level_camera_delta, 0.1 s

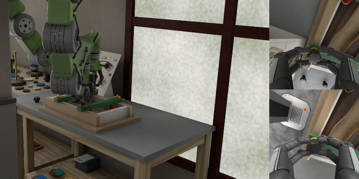R -210 452 1518, 1 100 -1, 34 0 94, 13, tips 18 -15 128, 18 14 129, -18 15 129, -18 -14 129. L -196 447 1797, 0 100 0, -40 0 -92, 16, tips 18 16 129, 18 -16 129, -18 -15 129, -18 16 129. Base. Camera 1333, 1 24 97, 100 -4 0

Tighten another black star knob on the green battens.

R500499500500502500487t500506497i502492496m501489495r501509495 L500499500500550500485t500496498i500507497m500506497r500493497 B500500500
